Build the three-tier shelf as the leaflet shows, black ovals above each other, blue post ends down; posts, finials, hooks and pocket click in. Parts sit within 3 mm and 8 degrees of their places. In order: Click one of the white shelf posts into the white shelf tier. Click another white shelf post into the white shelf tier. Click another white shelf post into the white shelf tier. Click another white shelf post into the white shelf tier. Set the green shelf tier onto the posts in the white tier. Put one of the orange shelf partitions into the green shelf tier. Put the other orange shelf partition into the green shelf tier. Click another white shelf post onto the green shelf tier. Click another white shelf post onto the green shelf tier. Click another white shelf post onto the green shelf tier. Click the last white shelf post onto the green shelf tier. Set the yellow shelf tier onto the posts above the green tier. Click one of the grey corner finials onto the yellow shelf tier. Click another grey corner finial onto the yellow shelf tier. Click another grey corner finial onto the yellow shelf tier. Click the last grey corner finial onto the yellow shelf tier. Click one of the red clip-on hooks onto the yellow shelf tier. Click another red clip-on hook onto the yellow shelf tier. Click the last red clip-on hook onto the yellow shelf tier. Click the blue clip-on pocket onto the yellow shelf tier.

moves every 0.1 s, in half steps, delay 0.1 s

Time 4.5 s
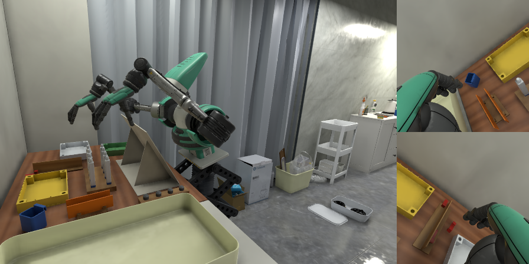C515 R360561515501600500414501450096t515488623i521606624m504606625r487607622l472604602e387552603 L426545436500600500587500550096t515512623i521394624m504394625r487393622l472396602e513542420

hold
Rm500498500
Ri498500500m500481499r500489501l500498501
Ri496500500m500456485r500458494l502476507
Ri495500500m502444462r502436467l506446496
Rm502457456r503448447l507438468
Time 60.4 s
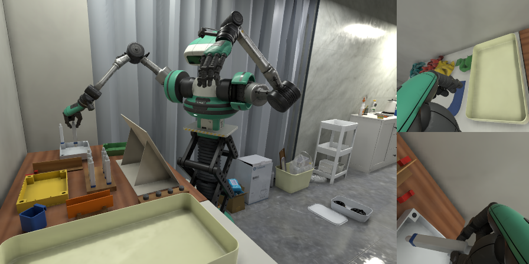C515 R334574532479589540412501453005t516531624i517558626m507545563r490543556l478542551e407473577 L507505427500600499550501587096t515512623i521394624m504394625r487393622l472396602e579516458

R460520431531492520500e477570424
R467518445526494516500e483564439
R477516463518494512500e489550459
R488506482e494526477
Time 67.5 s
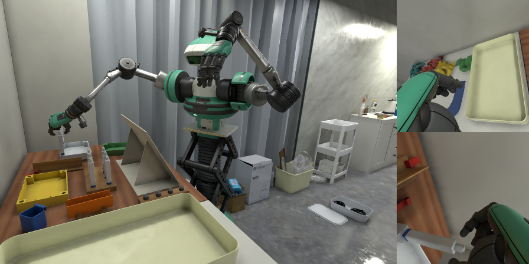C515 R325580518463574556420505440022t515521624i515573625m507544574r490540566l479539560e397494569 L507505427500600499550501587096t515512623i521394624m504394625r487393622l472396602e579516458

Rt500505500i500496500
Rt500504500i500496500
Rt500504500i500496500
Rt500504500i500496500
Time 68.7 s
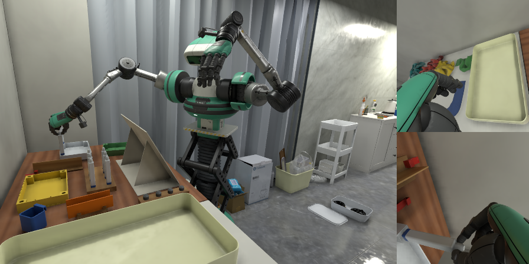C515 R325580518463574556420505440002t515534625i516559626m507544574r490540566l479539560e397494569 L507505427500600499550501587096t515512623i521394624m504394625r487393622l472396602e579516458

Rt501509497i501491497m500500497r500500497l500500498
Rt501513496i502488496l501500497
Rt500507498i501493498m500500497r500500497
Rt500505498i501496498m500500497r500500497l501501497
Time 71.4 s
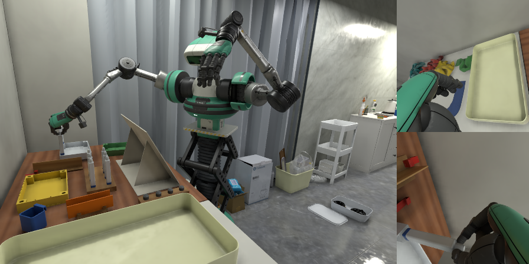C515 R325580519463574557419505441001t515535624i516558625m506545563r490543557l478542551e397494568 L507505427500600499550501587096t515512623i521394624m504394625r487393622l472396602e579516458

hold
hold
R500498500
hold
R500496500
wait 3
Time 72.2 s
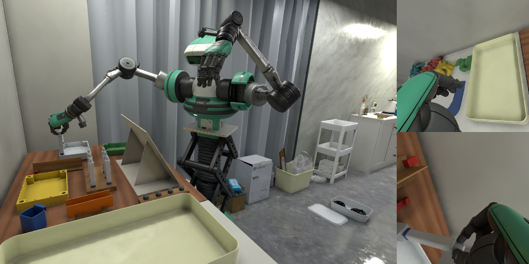C515 R325579519463574557419505441001t515535624i516559625m507545564r490543558l479542552e397494568 L507505427500600499550501587096t515512623i521394624m504394625r487393622l472396602e579516458

R500504500t498511496i502489496m500500502r500499501l500499501
R500510500m500500501
Rt499503499i500497499r499500500l501500500
Rt500499500i499501500m500500499r500501499l500501499
Rt501498500i500502500
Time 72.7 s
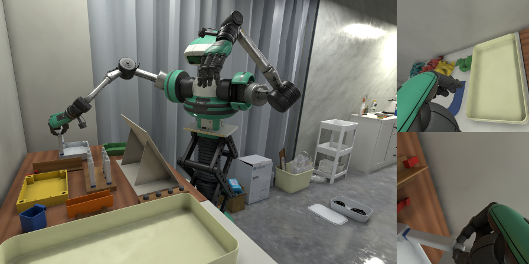C515 R325580518463574557419505441001t514536624i516558625m507544565r490542558l478541553e397495568 L508505427500600499550501587096t515512623i521394624m504394625r487393622l472396602e579516458

Rt501498500i500503500
Rt500497500i500503500
Rt500494500i499507500m500500501r500499501l500500501
Rt500489500i499513500m500501503r500498503l500500503
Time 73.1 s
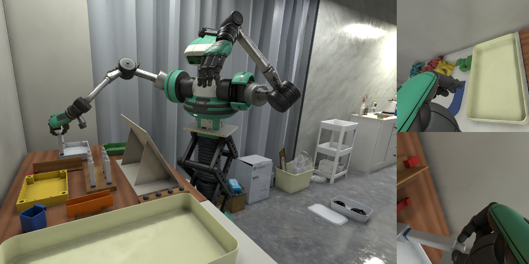C515 R325580518463574557419505441006t515532624i516562625m507544564r490543557l478542552e397495568 L508505427500600499550501587096t515512623i521394624m504394625r487393622l472396602e579516458

Ri499513500m499500504r500499503l501498505
Rt500493500i500507500m499500504r500497504l500499503
Ri500501500m500500505r500498504l501498504
Rm500499505
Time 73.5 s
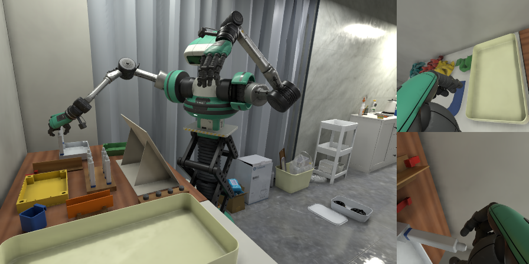C515 R325581519463574557419505441022t515522624i515574625m506545569r490540562l478540556e397495568 L507505427500600499550501587096t515512623i521394624m504394625r487393622l472396602e579516458

Rm500499505r500500502l501499503
Rr500500502
hold
Rr500501501
Rr500501501
hold
R500488500t500503500i500496500
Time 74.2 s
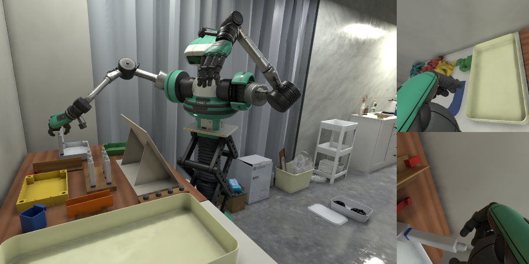C515 R325581518463574557419505441022t515521624i515573625m506543574r490540566l479539559e397495568 L507505427500600499550501587096t515512623i521394624m504394625r487393622l472396602e579516458

R500464500t501510499i501491499m500500499r500500499l500500499
R509456496497500499500t500501500i500499500m500501500r499500500l500499500e501482523
R524466486493502497500t500504499i500496499m500501500l500499500
R547482470487504492500t501516496i502483496m500500498r500501498l500500498
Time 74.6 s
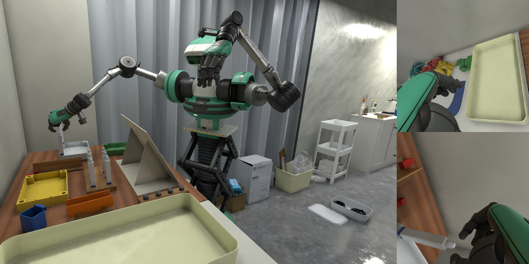C515 R326575518463575556419504441015t515526624i516568625m506544574r490540565l479539559e397492570 L507505427500600499550501587096t515512623i521394624m504394625r487393622l472396602e579516458

R568490454479506488500t500503500i500497500m500499500r500501500l500501500
R586494441474506484500t501511498i501490498m500500498r500500498l500501498
R592500437473506482500t499489503i498511503m500500502r500500502l500500502
R591504435470506482500i499509502m500500501e502496499
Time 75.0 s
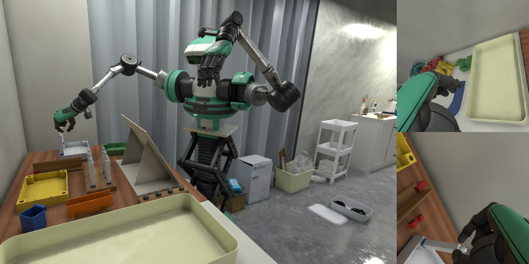C515 R338573510471583547418503443003t515534622i516560624m506543573r490541565l478539558e398489571 L507505427500600499550501587096t515512623i521394624m504394625r487393622l472396602e579516458

R588508434469506483500e501500497
R588510434469506483500e500504493
R587514433469506483500
R587516433468506481500
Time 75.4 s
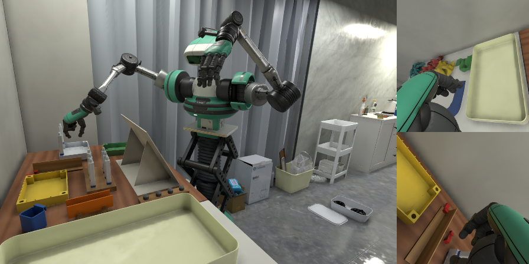C515 R360575494485595527415502447016t515525625i515569626m506543574r490541566l478539560e399489570 L507505427500600499550501587096t515512623i521394624m504394625r487393622l472396602e579516458

R587518433466506482500
R577518440470506484500
R562516453474506486500
R541512467482504491500
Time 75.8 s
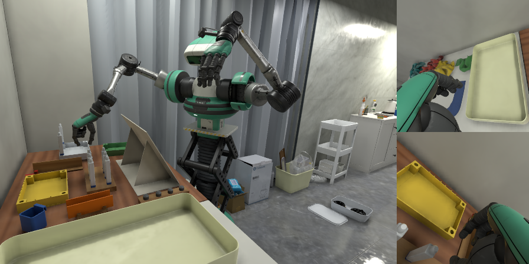C515 R376579480496600506413500450016t515525625i515569626m506543574r490541566l478539560e399490566 L508505427500600499550501587096t515512623i521394624m504394625r487393622l472396602e579516458

R519506485
R505500497496500498500
hold
hold
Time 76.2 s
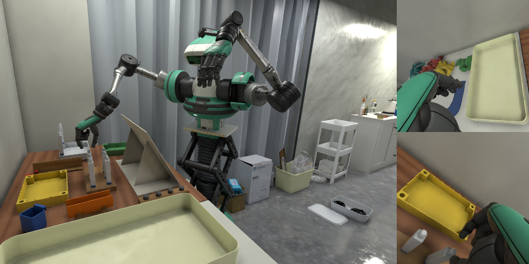C515 R381580477500600500412500452016t515525625i515569626m506543574r490541566l478539560e400490564 L507505427500600499550501587096t515512623i521394624m504394625r487393622l472396602e579516458

R498500501
hold
hold
R498502501
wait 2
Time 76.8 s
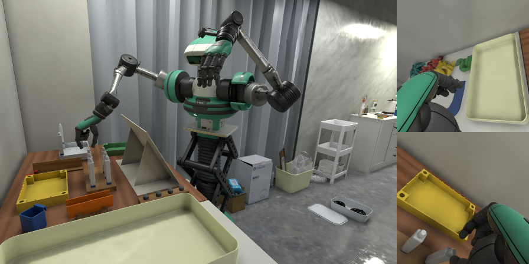C515 R380580477500600500412500452016t515525625i515569626m506543574r490541566l478539560e399490565 L507505427500600499550501587096t515512623i521394624m504394625r487393622l472396602e579516458

hold
R504508502
R508518504503498501500
R507524503e497512495
R503520501
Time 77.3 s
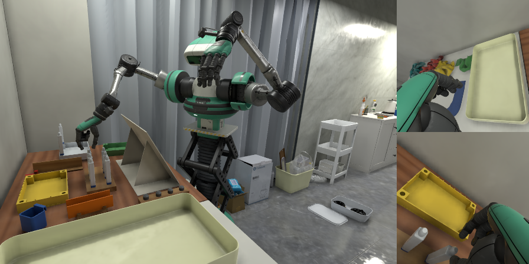C515 R381582478500600501413500451016t515525625i515569626m506543574r490541566l478539560e399491564 L507505427500600499550501587096t515512623i521394624m504394625r487393622l472396602e579516458

R500512500
hold
hold
Rt501505500i500497500
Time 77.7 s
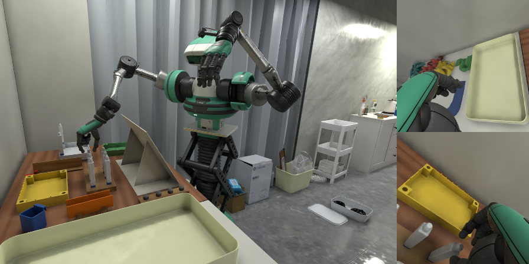C515 R381585478500600501413501451016t515525625i515569626m506543574r490541566l478539560e399493563 L507505427500600499550501587096t515512623i521394624m504394625r487393622l472396602e579516458

Rt501507500i500495500
Ri500494500
Rt500505500i500494500
Rt499505500i500494500
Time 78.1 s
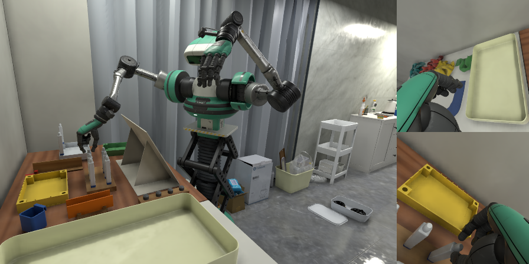C515 R381585478500600501413500451008t516531625i516564626m506543574r490541566l478539560e399493563 L507505427500600499550501587096t515512623i521394624m504394625r487393622l472396602e579516458

Rt499505500i500494500
Rt500505500i501494500
hold
Rt501506498i501494498r500500499l501500499
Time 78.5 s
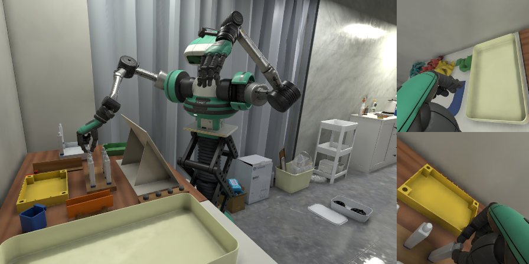C515 R381585478500600501413500451001t515535625i516559626m506543574r490541566l478539560e399493563 L507505427500600499550501587096t515512623i521394624m504394625r487393622l472396602e579516458

Rt501510496i501490496m500500497r500500497l501500497
Rt501514495i502487495
Ri502487495m500500497r500500497l501500497
Rt501514495i502486495m500500497r500500497l501500497
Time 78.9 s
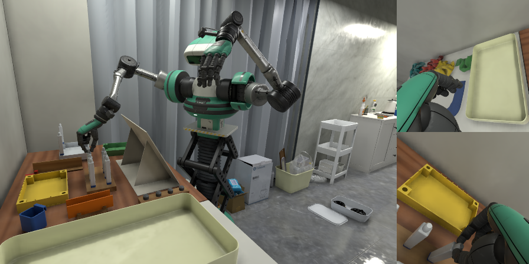C515 R381585478500600501413500451000t515536624i516558626m506544572r490541564l479539557e399493563 L507505427500600499550501587096t515512623i521394624m504394625r487393622l472396602e579516458

Rt502514495m500500497
Rm500500497r500500497l500500498
Rm500500497r500500497l500500498
hold
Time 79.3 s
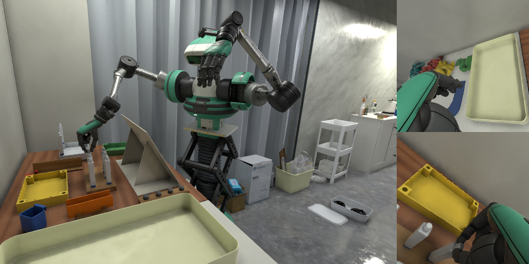C515 R381585478500600501413500451000t515536624i516558626m506544568r490540560l479539555e399493563 L507505427500600499550501587096t515512623i521394624m504394625r487393622l472396602e579516458

Rm500500497r500501497l500501498
R503498501
Rm500500497
hold
Rm500501498r499501499l500501499
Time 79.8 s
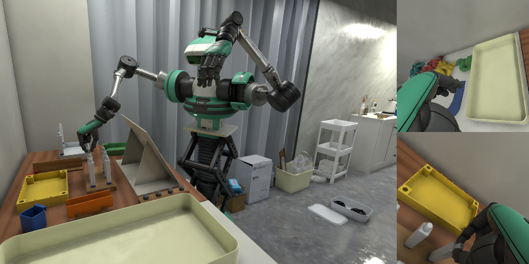C515 R381585478500600501413500451000t515536624i516558626m507544565r490541557l479540552e399493563 L507505427500600499550501587096t515512623i521394624m504394625r487393622l472396602e579516458

hold
hold
R500476500r500501499l500501499
R498452501500504500500
R490428510499516498500
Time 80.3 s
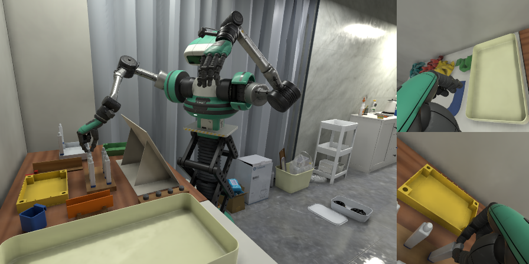C515 R381584478500600501413500451000t515536624i516558626m507545563r490542556l478541551e399492564 L507505427500600499550501587096t515512623i521394624m504394625r487393622l472396602e579516458

R480418521499528498500
R462420540500536500500t502514495
R448434558500538500500e497486546
R434452574502540499500e491498554
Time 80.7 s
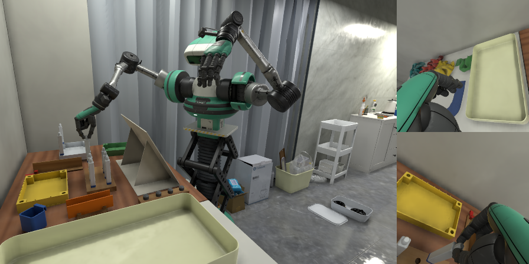C515 R377568482500600500406500466000t515537624i516558626m507545563r490543556l478542551e400486569 L508505427500600499550501587096t515512623i521394624m504394625r487393622l472396602e579516458

R428468583502540499500i503485494
R429480588500540500500
R432488592500540500500
R435492596501540502500
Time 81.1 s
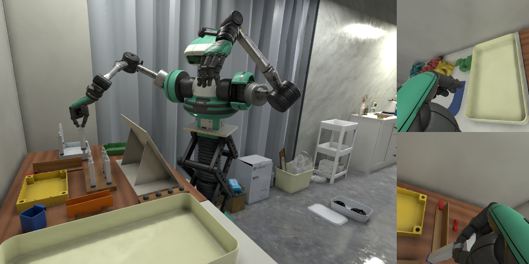C515 R363561497501600500400501493000t515536624i517557625m507545563r490543556l478542551e398486581 L507505427500600499550501587096t515512623i521394624m504394625r487393622l472396602e579516458

R435496600503540501500e493522553
R438500601503540501500e493528553
R439502602500540500500
R442504603500540500500
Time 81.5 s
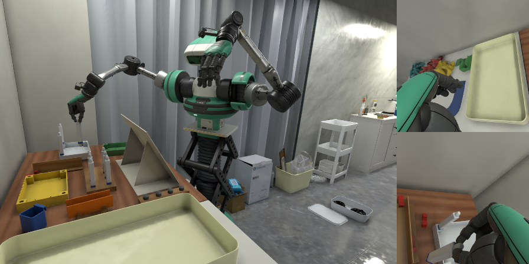C515 R351560517501600500402501520000t515536624i517557625m507545563r490543556l478542551e397490592 L508505427500600499550501587096t515512623i521394624m504394625r487393622l472396602e579516458

R446506605501540502500
R450508607503540501500
R451508609503540501500
R454510609501538502500e502552549
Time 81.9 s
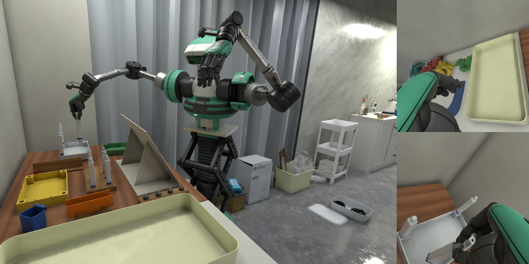C515 R339561537501600500411501546000t515536624i517557625m507545563r490543556l478542551e397497603 L507505427500600499550501587096t515512623i521394624m504394625r487393622l472396602e579516458

R455512611501538502500e504564548
R459516610501538502500e504586545
R464520610503538501500t503515495i501486495e507614534
R469528606502538499500e511618524
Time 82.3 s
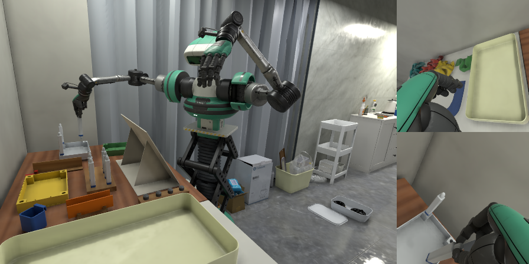C515 R330563559500600499427500568000t515536624i517557625m507545563r490543556l478542551e397510613 L507506427500600499550501587096t515512623i521394624m504394625r487393622l472396602e579517458

R476538604502536499500e513590515
R484540579503530501500e511544512
R491538550504522502500e506510508
R496524522e499494503
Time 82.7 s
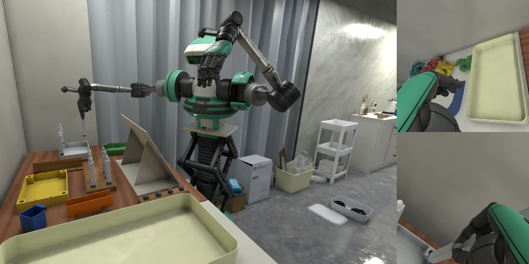C515 R325569578501600499445501583000t515536624i516558626m507545563r490543556l478542551e400528617 L507505427500600499550501587096t515512623i521394624m504394625r487393622l472396602e579516458

R498508508e502496503
hold
hold
hold
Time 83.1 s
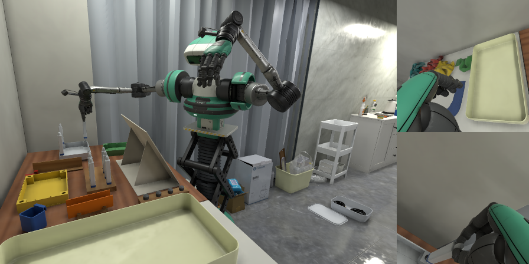C515 R324573581500600500449500586000t515536624i516558626m507545563r490543556l478542551e400528617 L507505427500600499550501587096t515512623i521394624m504394625r487393622l472396602e579516458

hold
R495502493506502501500
R493504493508504502500
R493504497
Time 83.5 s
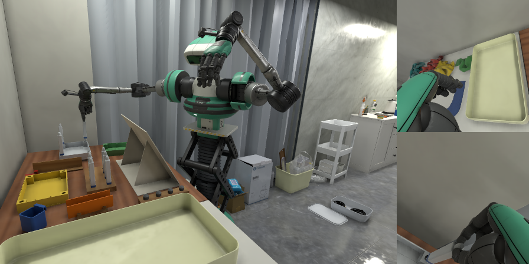C515 R324573581500600501449499586000t515536624i516558626m507545563r490543556l478542551e399526617 L507505427500600499550501587096t515512623i521394624m504394625r487393622l472396602e579516458

R497510499503500501500
R500514500
R500512500e498488497
R500510500e499496498
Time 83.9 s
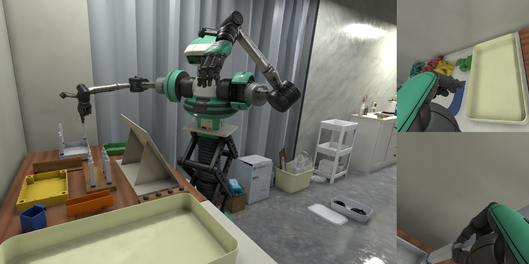C515 R323575580499600505450495587000t515536624i516558626m507545563r490543556l478542551e398518615 L507505427500600499550501587096t515512623i521394624m504394625r487393622l472396602e579516458

Re499498498
hold
hold
R500508500e498496497
R500518500e499490496
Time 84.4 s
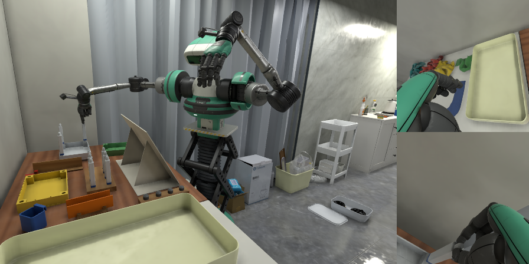C515 R323576580499600505450496587000t515536624i516558626m507545563r490543556l478542551e398518614 L507505427500600499550501587096t515512623i521394624m504394625r487393622l472396602e579516458

R500526500e498486494
R500526500e495486493
R501526502e497494495
Re497500499
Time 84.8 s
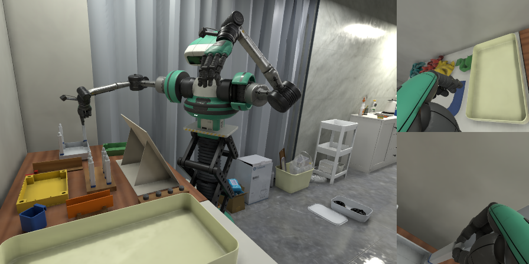C515 R323579580498600505450495586000t515537624i516558626m507545563r490543556l478542551e397515613 L508505427500600499550501587096t515512623i521394624m504394625r487393622l472396602e579517458

Rt501514496
hold
hold
R499512503
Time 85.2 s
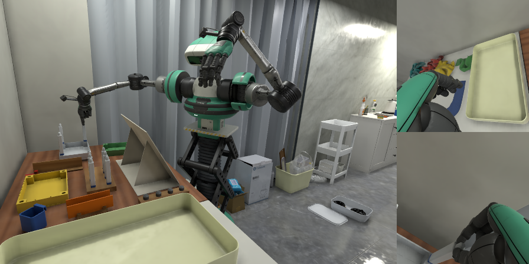C515 R323579580498600505450495586000t515537624i516558626m507545563r490543556l478542551e397514613 L508505427500600499550501587096t515512623i521394624m504394625r487393622l472396602e579516458

R499504503
R499496503
R499492503
R501492502
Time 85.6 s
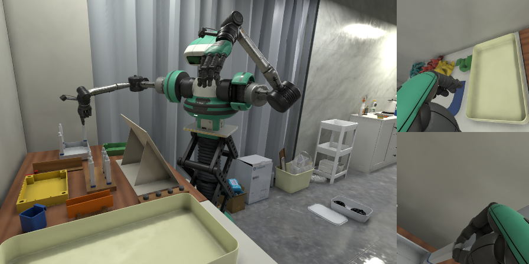C515 R323578580499600505450496587000t515537625i516558626m507545563r490543556l478542551e397517614 L507505427500600499550501587096t515512623i521394624m504394625r487393622l472396602e579517458

R502492499500500500500
hold
hold
hold
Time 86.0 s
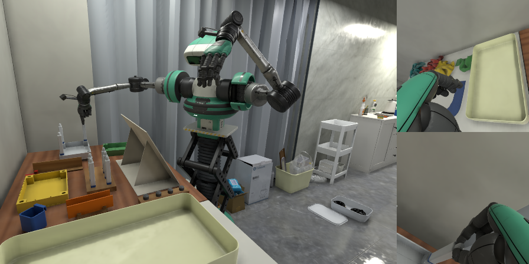C515 R323577580500600505450496587000t515537625i516558626m507545563r490543556l478542551e398518614 L507505427500600499550501587096t515512623i521394624m504394625r487393622l472396602e579516458

hold
R500504500t503525489i505475489m500500501r500500501l501500501
R500508500t503524489i505476489l500500501
Rt501508497i502492497r500500501
R500502500t500498501i500501500m500500499r500500499l500500499
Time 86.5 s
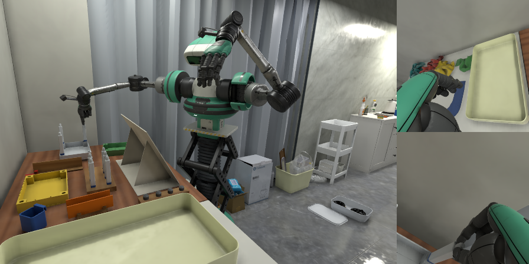C515 R323578580500600505450496587000t515538624i516558626m507545564r490543557l478542551e397516614 L507505427500600499550501587096t515512623i521394624m504394625r487393622l472396602e579516458

R500502500t500497501i500501500m500500499l500500499
Rt500497501i499502500
Rt500497500
Rt500493500i499505500m500500502r500500502l500500501
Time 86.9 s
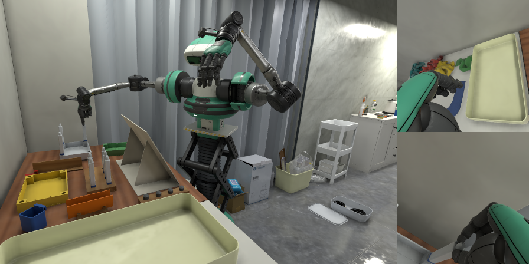C515 R323579580500600505450496587003t515535625i515560626m507545563r490542556l478542551e397516614 L507505427500600499550501587096t515512623i521394624m504394625r487393622l472396602e579517458

Rt500489499i499511499r500499504
Ri500511499m500499507l501498505
Rt500495500i500505500m500499504r500498506l501498506
Rm499499508r500500504l501499504
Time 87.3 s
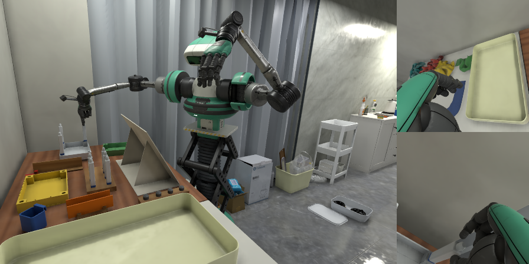C515 R323579580500600505450496587016t515526624i515569625m507544566r490542559l478541552e397516614 L508505427500600499550501587096t515512623i521394624m504394625r487393622l472396602e579517458

Rr500500504l500500502
Rr500500502l500500502
Rr500500502
Rm500500501r500500502
Rr500500502l501500501
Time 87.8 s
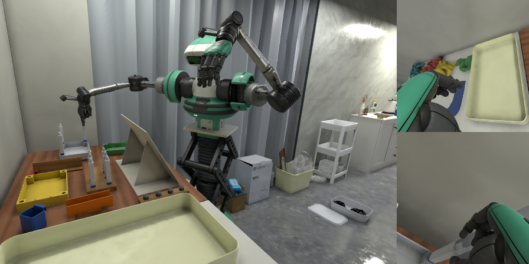C515 R323579580500600505450496587017t514524625i515570626m506543573r490541565l478540558e397516614 L507505427500600499550501587096t515512623i521394624m504394625r487393622l472396602e579516458

Rr500499501
hold
R500486500l500499501
R502462499
R506452488500496500500e504532509
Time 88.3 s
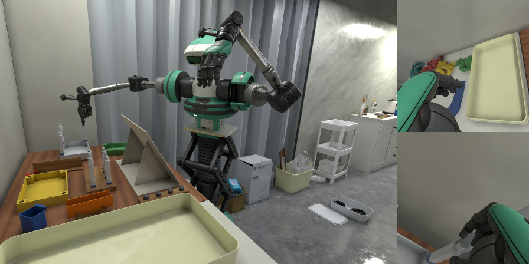C515 R323577580500600505450496587017t514524625i515570626m506543574r490540566l479539559e397517614 L507505427500600499550501587096t515512623i521394624m504394625r487393622l472396602e579517458

R515462473500486500500e502522506
R525478449500476500500e502506503
R537492423500468500500
R545500406499462498500
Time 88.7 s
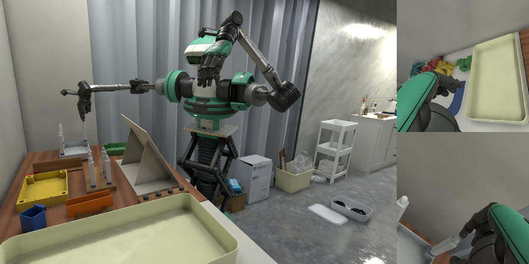C515 R325570575499600504443496582017t514524625i515570626m506543574r490540566l479539560e398522615 L507505427500600499550501587096t515512623i521394624m504394625r487393622l472396602e579517458

R550506403499460498500
R553506403497460499500
R555508404497458499500
R558508404497458499500
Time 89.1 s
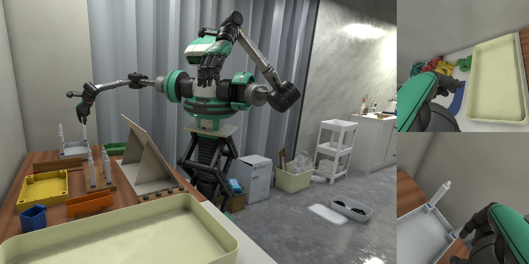C515 R337571554498600504421496561017t514524625i515570626m506543574r490540566l479539560e397512613 L507505427500600499550501587096t515512623i521394624m504394625r487393622l472396602e579516458

R561506405499460498500
R562504407499460498500
R564504405496460498500e496464459
R565504407496458498500e497472461
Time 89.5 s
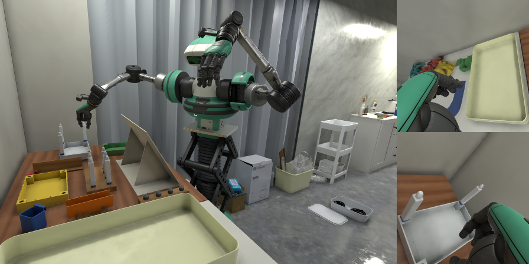C515 R349573535498600503407497536017t514524625i515570626m506543574r490540566l479539560e396501605 L507505427500600499550501587096t515512623i521394624m504394625r487393622l472396602e579516458

R567502410496458498500e498472455
R568500412499458498500e499474452
R570498411499460498500
R574500413499460498500
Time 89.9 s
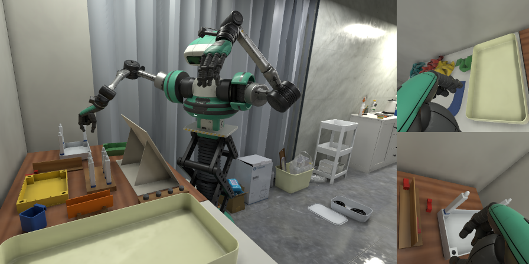C515 R363573517498600502400498508017t514524625i515570626m506543574r490540566l479539560e396495596 L507505427500600499550501587096t515512623i521394624m504394625r487393622l472396602e579516458

R575498415496460498500
R576498416498458497500
R577500418499458498500
R578504422499460498500e509486446
